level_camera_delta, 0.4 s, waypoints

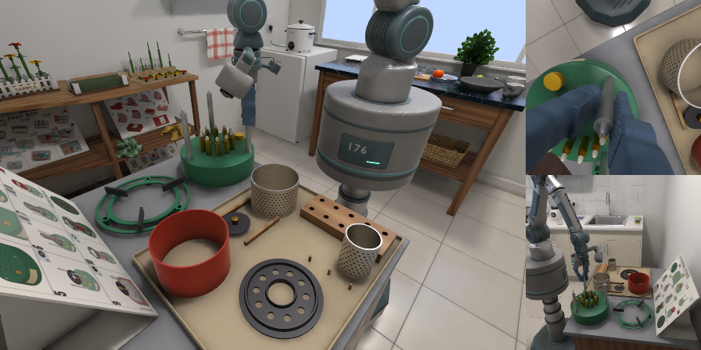R -33 280 675, 1 100 0, 8 0 -100, 15. Base. Camera 454, 1 56 83, 100 -2 0

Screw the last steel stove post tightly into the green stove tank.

R493501503500606501494 B500500500
